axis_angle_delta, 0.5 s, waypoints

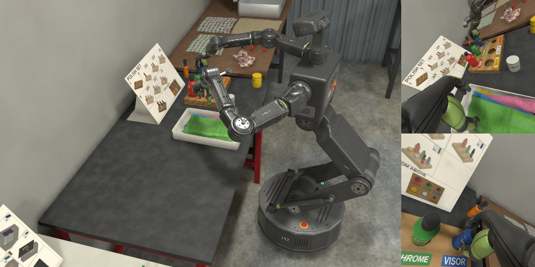R 708 -97 88, -1 -1 -100, 100 -10 -1, 28, tips 15 23 125, 23 65 126, 6 67 125, -10 43 56, -22 42 51. L 468 283 178, 1 0 -100, -83 55 -1, 61, tips 15 -9 124, 24 -84 125, 7 -85 125, -10 -40 66, -22 -39 59. Base. Camera -356 1647 1206, 42 -67 -61, -87 -49 -6

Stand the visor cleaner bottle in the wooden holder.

right position: 0.0 0.1 0.1; gripper: 4.2; thumb: 0.0 -1.1 0.0; index: 0.0 1.3 -0.1; middle: 0.0 1.2 0.0; ring: 0.0 -0.1 0.1; little: 0.1 -0.1 0.0
left position: 0.0 0.0 0.0; rotation: -0.57 -0.79 0.22 0.3; gripper: 6.1; thumb: 0.0 0.0 0.0; index: 0.0 0.0 0.0; middle: 0.0 0.0 0.0; ring: 0.0 0.0 0.0; little: 0.0 0.0 0.0
base: 0.0 0.0 0.0
